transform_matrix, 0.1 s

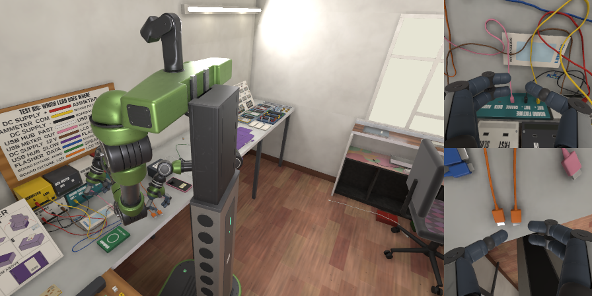R 229 -79 841, -8 0 -100, -50 -87 4, 30, tips 0 -24 129, 12 23 131, -12 23 130. L 519 5 926, 13 -7 -99, 35 94 -2, 21, tips 0 20 129, 12 -19 131, -12 -18 131. Base. Camera -372 690 1757, 28 -82 -50, -94 -33 2
right matrix: 0.865 -0.496 -0.080 0.229 -0.497 -0.868 0.002 -0.079 -0.071 0.038 -0.997 0.841; gripper: 0.030; thumb: 0.000 -0.024 0.129; index: 0.012 0.023 0.131; middle: -0.012 0.023 0.130
left matrix: -0.928 0.348 0.131 0.519 0.342 0.937 -0.068 0.005 -0.147 -0.018 -0.989 0.926; gripper: 0.021; thumb: 0.000 0.020 0.129; index: 0.012 -0.019 0.131; middle: -0.012 -0.018 0.131
base: 0.000 0.000 0.000

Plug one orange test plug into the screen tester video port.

right matrix: 0.833 -0.548 -0.077 0.240 -0.549 -0.836 0.000 -0.090 -0.064 0.042 -0.997 0.815; gripper: 0.029
left matrix: -0.928 0.348 0.133 0.519 0.342 0.937 -0.068 0.006 -0.148 -0.018 -0.989 0.926; thumb: 0.000 0.020 0.130; index: 0.012 -0.019 0.130
